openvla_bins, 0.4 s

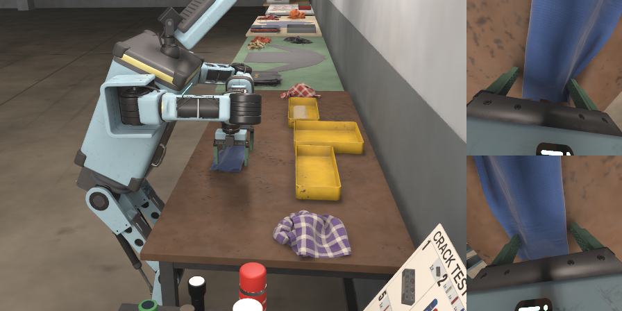R -7 23 1810, 1 93 37, 99 4 -13, 100. L 18 -36 1956, 2 93 37, -99 -3 13, 100. Base. Camera 701, -1 -93 -37

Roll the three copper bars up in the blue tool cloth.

128 128 128 128 128 128 212 128 128 128 128 128 128 213 128 128 128
